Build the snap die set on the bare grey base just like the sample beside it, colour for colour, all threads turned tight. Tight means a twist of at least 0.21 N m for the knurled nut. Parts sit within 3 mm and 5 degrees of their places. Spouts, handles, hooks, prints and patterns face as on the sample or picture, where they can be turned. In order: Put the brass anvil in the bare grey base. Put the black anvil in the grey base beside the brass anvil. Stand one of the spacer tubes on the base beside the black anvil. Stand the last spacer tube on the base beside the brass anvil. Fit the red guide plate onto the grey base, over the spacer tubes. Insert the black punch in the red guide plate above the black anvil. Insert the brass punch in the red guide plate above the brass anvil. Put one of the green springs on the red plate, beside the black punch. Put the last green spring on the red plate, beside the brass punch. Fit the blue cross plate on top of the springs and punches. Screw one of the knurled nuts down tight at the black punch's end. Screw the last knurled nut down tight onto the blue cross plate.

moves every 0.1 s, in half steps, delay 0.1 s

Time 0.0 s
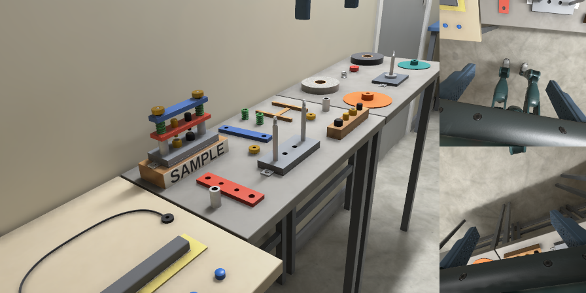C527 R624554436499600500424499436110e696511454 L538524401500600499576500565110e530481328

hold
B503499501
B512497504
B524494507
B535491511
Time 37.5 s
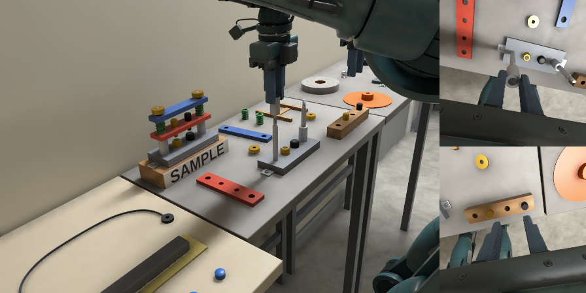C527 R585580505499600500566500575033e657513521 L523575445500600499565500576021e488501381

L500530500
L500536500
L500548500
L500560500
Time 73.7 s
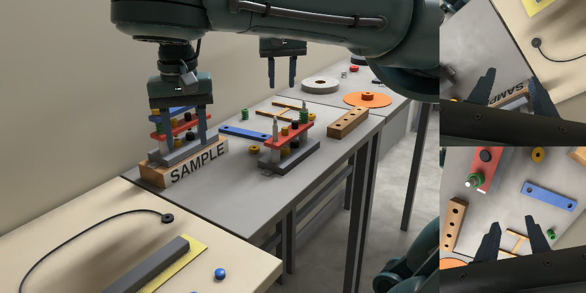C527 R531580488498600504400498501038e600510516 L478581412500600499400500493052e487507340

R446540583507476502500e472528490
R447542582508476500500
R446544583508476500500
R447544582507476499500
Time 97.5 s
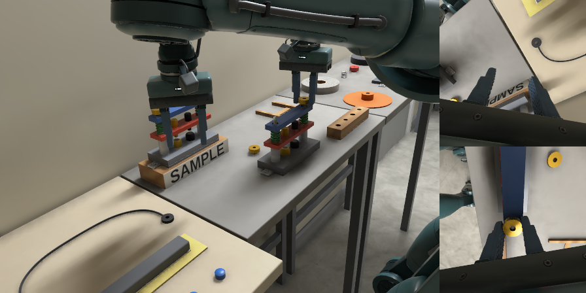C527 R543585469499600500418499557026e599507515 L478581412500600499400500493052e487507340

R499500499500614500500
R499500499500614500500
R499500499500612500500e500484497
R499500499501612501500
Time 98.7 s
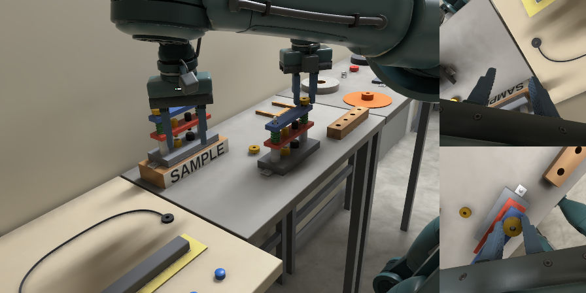C527 R543585469499600500600501500026e597500512 L478581412500600499400500493052e486507340

R501500499500566500500
R501500499500526500500
hold
hold
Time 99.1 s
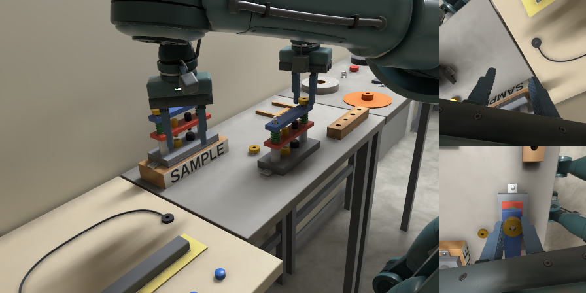C527 R543585469499600500587501451026e597498510 L478581412500600499400500493052e487507340

R501500499500474500510
R501500499500444500500
R501500499500414500500
R500500500500394500500
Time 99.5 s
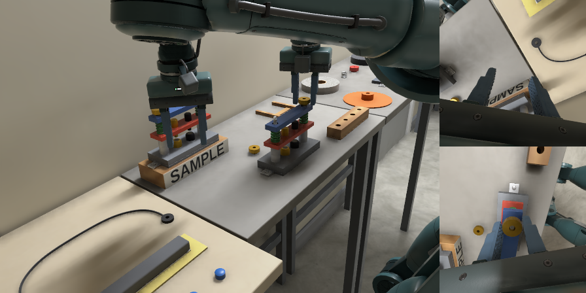C527 R543585468499600500595501469035e597499511 L478581412500600499400500493052e487507340

R499500501500384500500
R499500501500382500500e501512504
R500502500500380500500
R500500500500380500500
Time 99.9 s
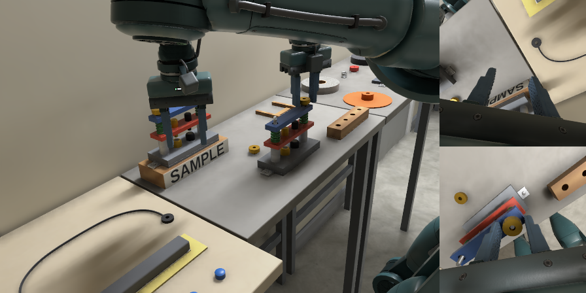C527 R543585468499600500592501539036e598502512 L478581412500600499400500493052e487507340

R500500500500382500500
R500500500500382500500e500510503
R500500500500380500500
R500500500500380500500
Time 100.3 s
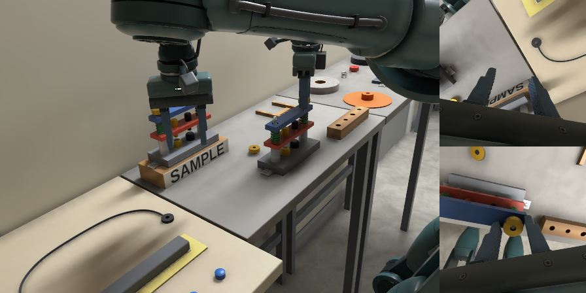C527 R543585468499600500517500599036e598505514 L478581412500600499400500493052e487507340

R500500500500382500500
R500500500500382500500e501504501
R500500500500380500500
R500500500500380500500
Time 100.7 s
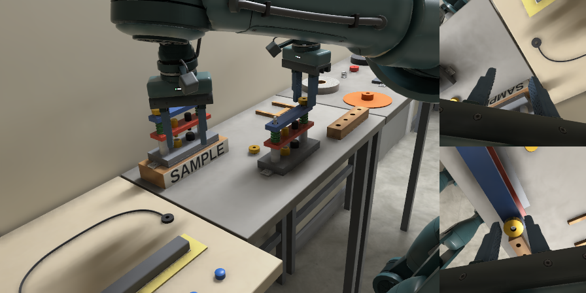C527 R543585468499600500435499576036e598507515 L478581412500600499400500493052e487507340

R500500500500382500500
R499500501500382500500
R499500501500380500500e501504501
R500502500501380499500
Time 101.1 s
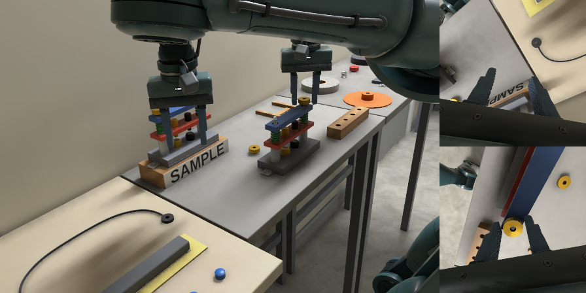C527 R543585468499600500400499497036e599510515 L478581412500600499400500493052e487507340

R500500500501380499500
R500500500500382500500
R500500500500382500500e501504501
R501500499500380500500
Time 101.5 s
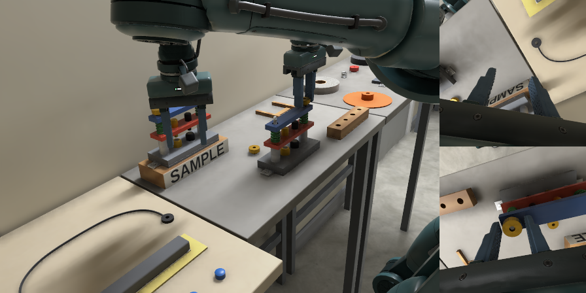C527 R543585469499600500439500420036e599511516 L478581412500600499400500493052e487507340

R500500500500380500500
R500500500500390500500
R500500500500430500500
R500500500500474500500
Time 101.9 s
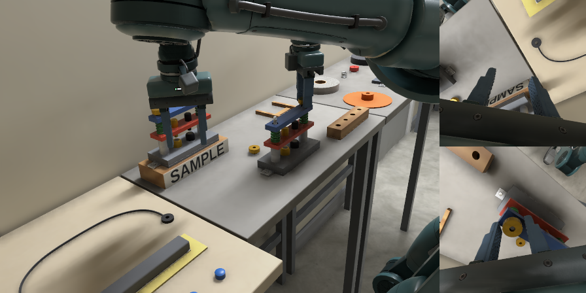C527 R543585469499600500521500402036e599513516 L478581412500600499400500493052e487507340

hold
hold
R500500500500526500464e497490497
R499500499500554500500
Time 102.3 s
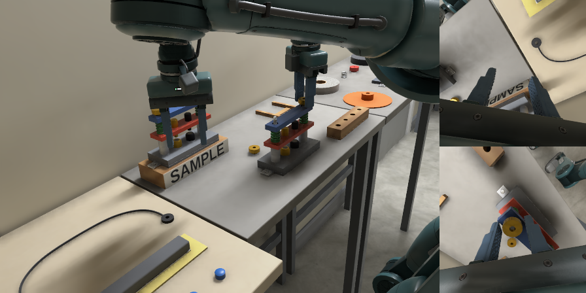C527 R543585469499600500533500405036e599513516 L478581412500600499400500493052e487507340

R499500499500584500500
R501500499500606500500
R501500499500616500500e497494497
R501500499500618500500
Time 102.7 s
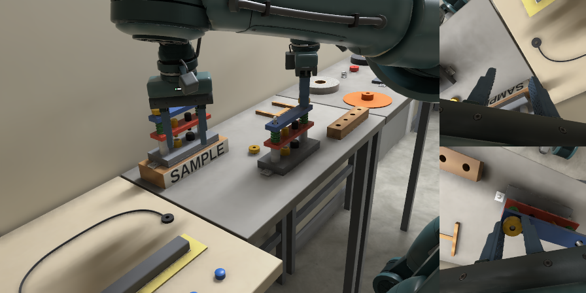C527 R543585469499600500475500403027e599512516 L478581412500600499400500493052e486507340

R501500499499620501500e501490499
R500500497499620501500
R500500497500620500500
R500500497499620501500e497492497
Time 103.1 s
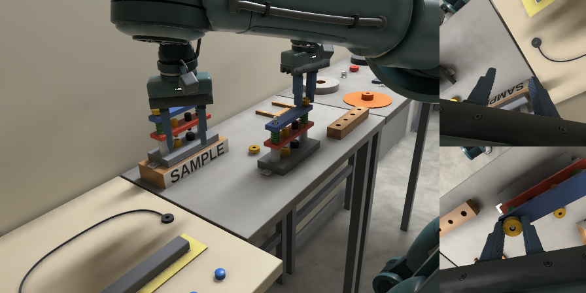C527 R543585469499600501409499458026e599510515 L478581412500600499400500493052e486507340

R500500497499620501500
R500500497499620501500
R500500497499620501500e499490496
R500500497499618501500
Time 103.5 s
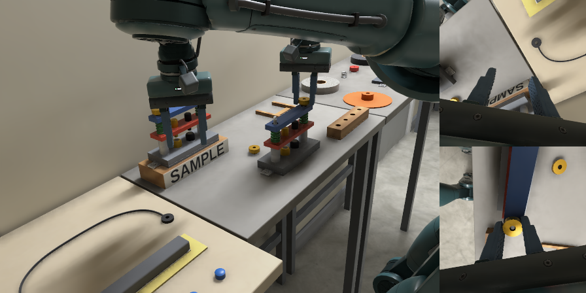C527 R543585469499600501410499544026e598509515 L478581412500600499400500493052e486507340

R499500499499618501500
R499500499499620501500
R499500499500620500500e496488496
R499500499500620500500
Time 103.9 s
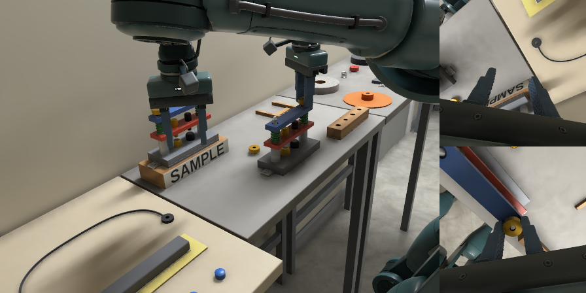C527 R543585469499600500478500597026e598507514 L478581412500600499400500493052e487507340

R499500499500620500500
R499500499500620500500e497484494
R499500499500620500500
R499500499500618500500
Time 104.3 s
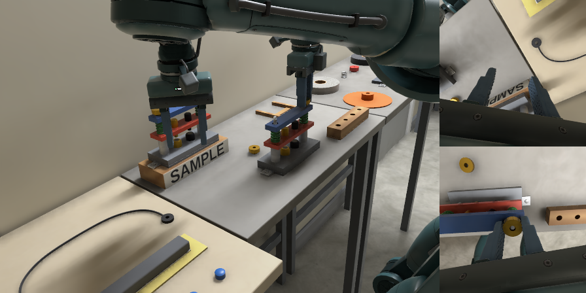C527 R543585469500600500562500579026e598504513 L478581412500600499400500493052e486507340

R499500499500618500500
R500500500500620500500e498480491
R500500500500620500500
R500500500500612500500
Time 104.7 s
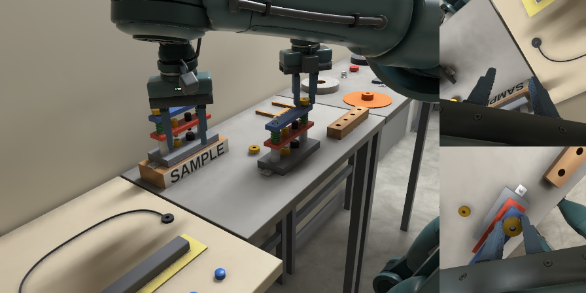C527 R543585469499600500600501502026e597501512 L478581412500600499400500493052e486507340

R500500500500570500500
R500500500500526500500
hold
hold
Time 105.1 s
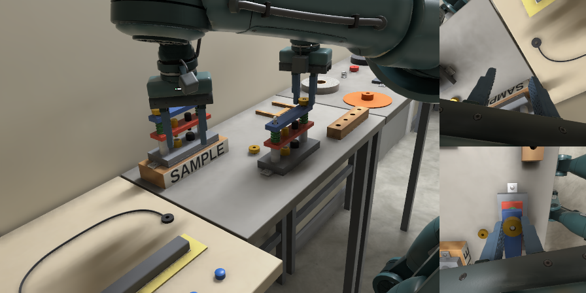C527 R543585469499600500587501450026e597499511 L478581412500600499400500493052e487507340

R501500499500474500510
R501500499500446500500
R500500500500416500500
R499500501500394500500
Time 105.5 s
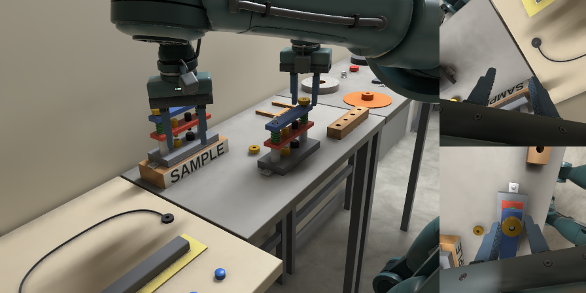C527 R543585468499600500595500468036e597500511 L478581412500600499400500493052e487507340

R499500501501384501500
R500500500501380501500e501510504
R500500500500380500500
R500500500500380500500
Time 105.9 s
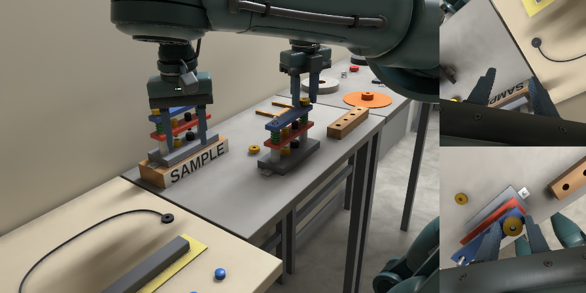C527 R543585469499600500588501548036e598503513 L478581412500600499400500493052e487507340

R500502500500382500500
R500500500500382500500e501506501
R500500500500380500500
R500500500500380500500
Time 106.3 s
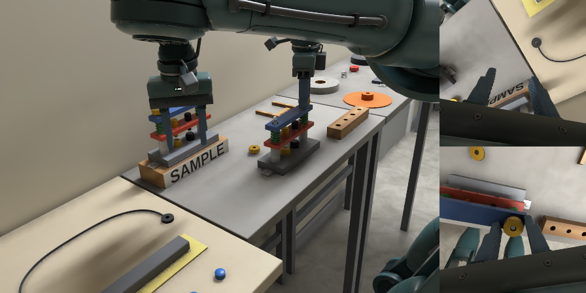C527 R543585468499600500518500598036e598505514 L478581412500600499400500493052e486507340

R500500500500380500500
R499500501500380500500
R500500500500382500500e503504503
R500500500500382500500
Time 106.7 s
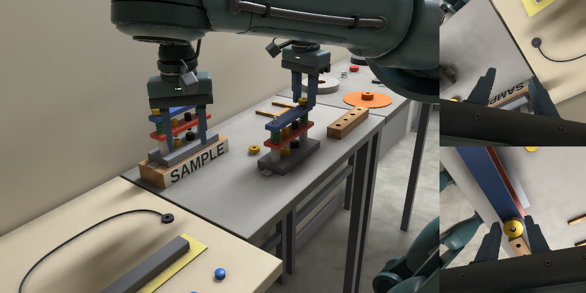C527 R543585468499600500434500576036e598508515 L478581412500600499400500493052e487507340

R500500500500380500500
R500500500500380500500
R500500500500380500500e503502503
R500500500500380500500
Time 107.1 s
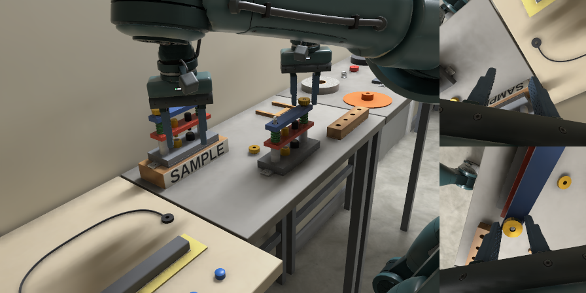C527 R543585468499600500400499497036e599510515 L478581412500600499400500493052e487507340

R500500500500382500500
R500500500500382500500
R500500500500380500500
R500500500500380500500e500502500
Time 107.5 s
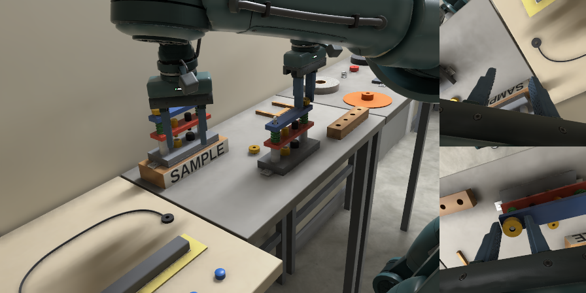C527 R543585468499600500439499421036e599511516 L478581412500600499400500493052e487507340

R500500500501380501500
R500500500501388501500
R500500500501430499500
R500500500
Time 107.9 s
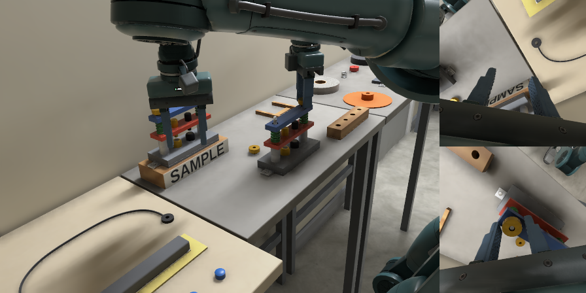C527 R543585468499600500522500402036e599513516 L478581412500600499400500493052e487507340

R500500500500496500500
R500500500
hold
R500500500500504500464
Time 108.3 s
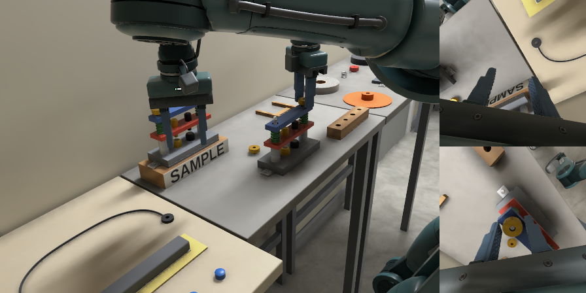C527 R543585469499600500533501406036e599513516 L478581412500600499400500493052e487507340

R500500500500526500500
R500500500500552500500
R501500499500582500500e497490497
R501500499500606500500
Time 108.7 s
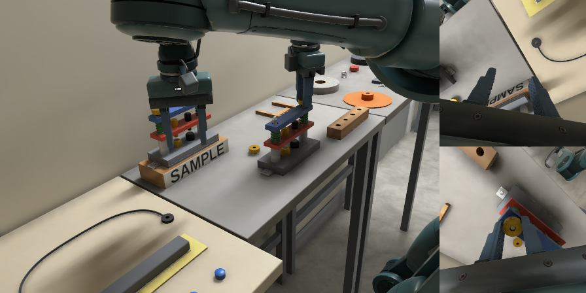C527 R543585469499600500514501401027e599513516 L478581412500600499400500493052e487507340

R501500499500616500500
R501500499499620501500
R500500497499620501500e501490499
R500500497500620500500
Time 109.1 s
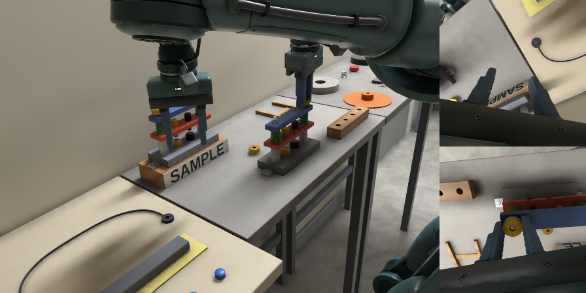C527 R543585469499600500436500423027e599512516 L478581412500600499400500493052e486507340

R500500497500618500500
R500500497499618501500
R500500497499620501500e497492497
R500500497499620501500
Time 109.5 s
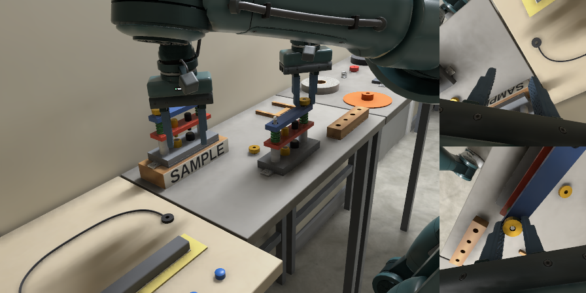C527 R543585469499600501400499501027e599510515 L478581412500600499400500493052e487507340

R500500497499620501500
R499500499500620500500e500486497
R499500499500620500500
R499500499500618500500
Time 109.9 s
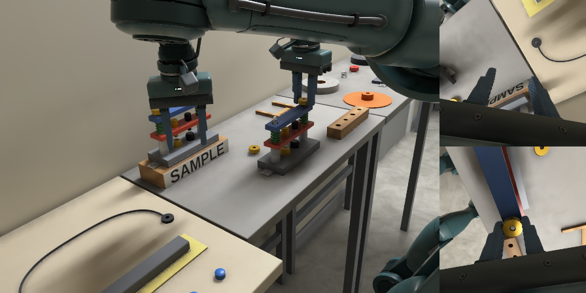C527 R543585469500600500438500578027e598508515 L478581412500600499400500493052e486507340

R499500499500618500500
R499500499501620501500e499484496
R499500499501620501500
R499500499500620500500
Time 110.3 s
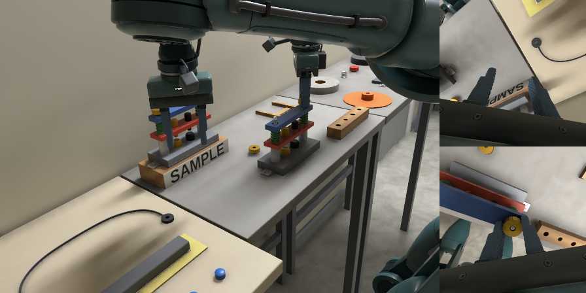C527 R543586469499600500522500598027e598505514 L478581412500600499400500493052e487507340

R499500499500620500500
R499500499500620500500e497482494
R499500499500618500500
R500500500500618500500
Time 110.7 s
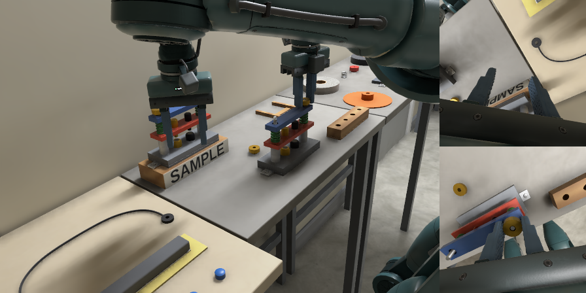C527 R543586469499600500590500544027e597503513 L478581412500600499400500493052e487507340

R500500500500620500500
R500500500500612500500
R500500500500570500500
R500500500500526500500
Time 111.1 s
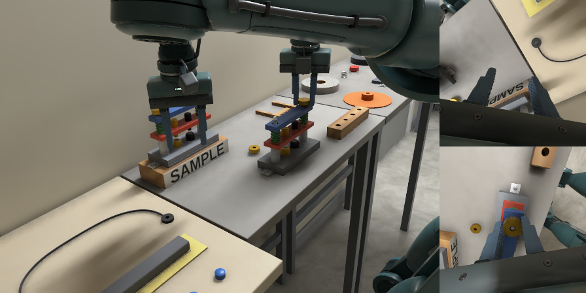C527 R543586469500600500592501461027e597500511 L478581412500600499400500493052e486507340

hold
hold
R501500499500476500510
R501500499500450500509e500500500
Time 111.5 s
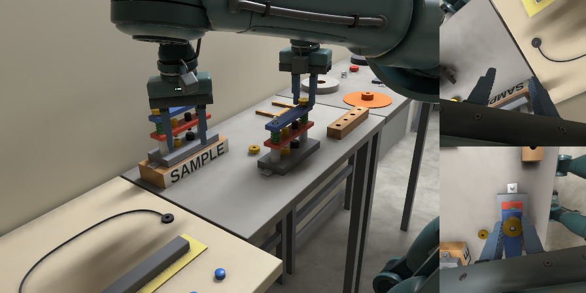C527 R543586469500600500587500450027e597500511 L478581412500600499400500493052e486507340

R500500500500422500500
R499500501500402500500
R499502501500392500500
R500500500500388500500
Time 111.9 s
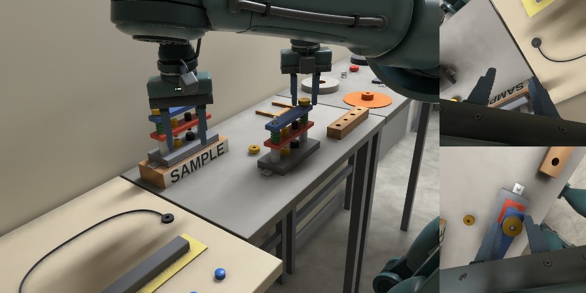C527 R543586469500600500600500502036e597501512 L478581412500600499400500493052e487507340

R500500500500388500500e504506504
R501500499500390500500
R500500500500390500500
R500500500500390500500
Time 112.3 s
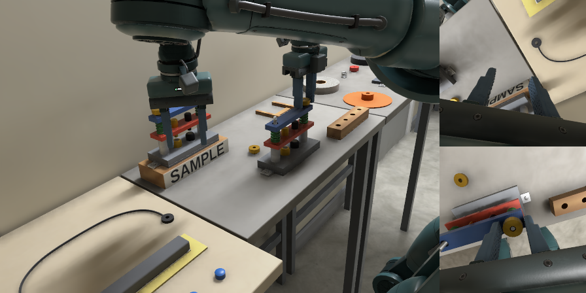C527 R543586468499600500566500575036e598504513 L478581412500600499400500493052e487507340

R500500500500390500500
R500500500500388500500
R500500500500388500500e501504501
R500500500500390500500
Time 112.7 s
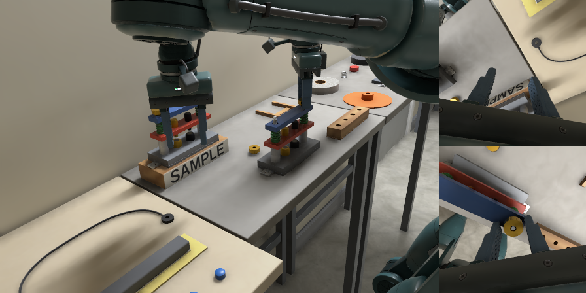C527 R543586468499600500490500599036e598507514 L478581412500600499400500493052e487507340

R499500499500390500500
R500500500500390500500
R500500500500390500500
R500500500500388500500e503502503
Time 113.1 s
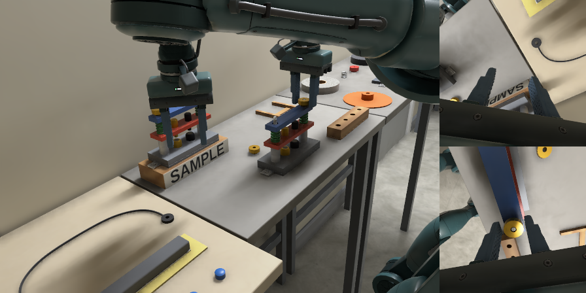C527 R543586468499600500420499560036e598509515 L478581412500600499400500493052e487507340

R500500500500388500500
R500500500500390500500
R500500500500390500500
R499500501501390499500
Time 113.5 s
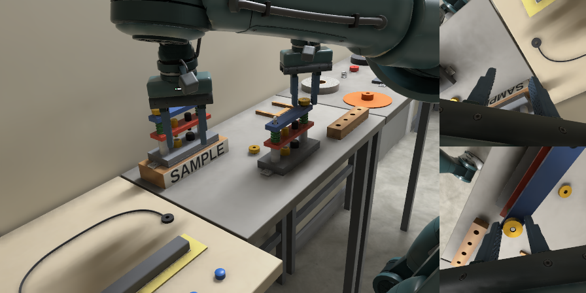C527 R543586468499600500402499482036e599510515 L478581412500600499400500493052e487507340

R500500500501388499500e496502498
R500500500500388500500
R500500500500390500500
R500500500500390500500
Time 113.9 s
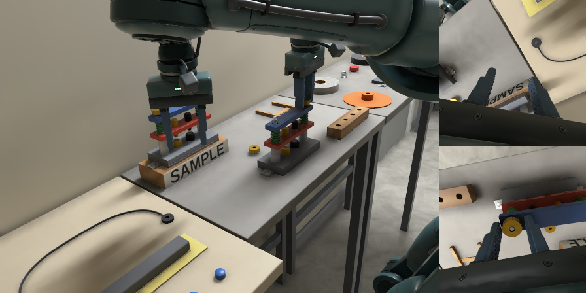C527 R543586468499600500447500415036e599511516 L478581412500600499400500493052e486507340

R500500500500390500500
R500500500500396500500e499502499
R500500500500434500500
R500500500
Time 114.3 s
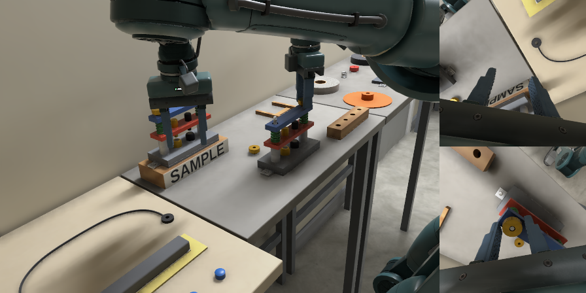C527 R543586468499600500524500403036e599513516 L478581412500600499400500493052e486507340

hold
R500500500500500500500
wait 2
R500500500500524500464
R500500500500550500500
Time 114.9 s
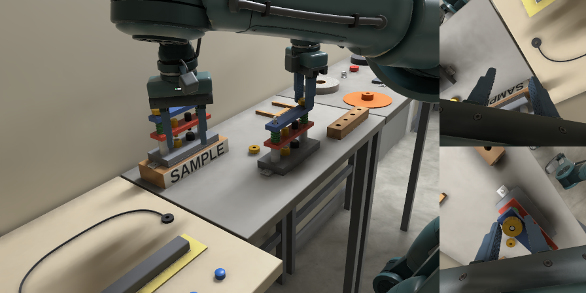C527 R543586468499600500535500406036e599513516 L478581412500600499400500493052e486507340

R500500500500578500500
R501500499500598500500e497492497
R501500499500608500500
R501500499500610500500
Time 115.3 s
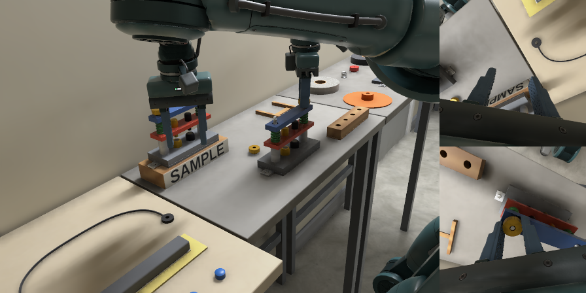C527 R543586469499600500491500400027e599512516 L478581412500600499400500493052e486507340

R501500499500612500500e497492497
R500500497500612500500
R500500497500610500500
R500500497499610501500e497494497
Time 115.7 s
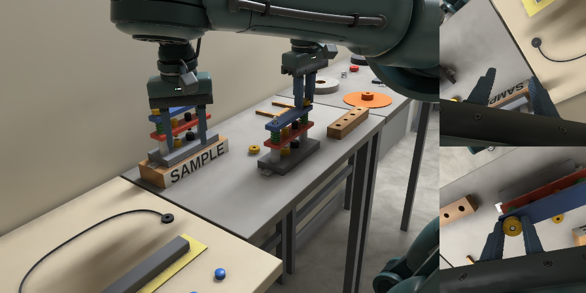C527 R543586469499600501415500447026e599511515 L478581412500600499400500493052e486507340

R500500497499610501500
R500500497499612501500
R500500497499612501500e499490496
R500500497499610501500
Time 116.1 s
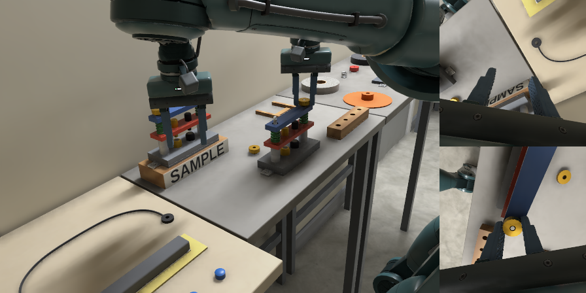C527 R543586469500600501404500526026e598510515 L478581412500600499400500493052e486507340

R500500497499610501500
R499500499500612500500
R499500499500612500500e496488496
R499500499501610501500
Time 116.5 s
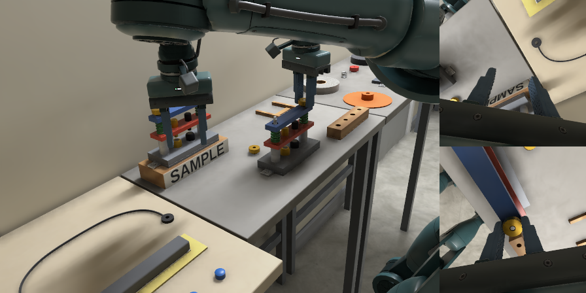C527 R543586469500600500454500589026e598508515 L478581412500600499400500493052e487507340

R499500499501610501500
R499500499500612500500
R499500499500612500500e499486496
R499500499500610500500
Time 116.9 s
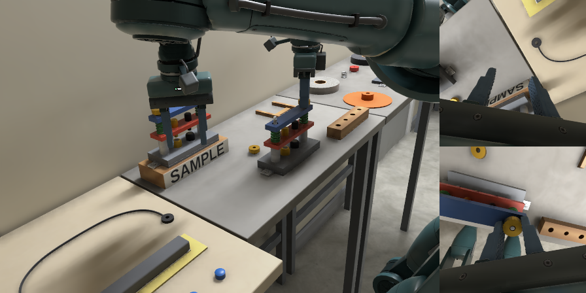C527 R543586469500600500534500594026e598506514 L478581412500600499400500493052e486507340

R499500499500610500500
R499500499501612501500
R500500500501612501500
R500500500500610500500e496484493
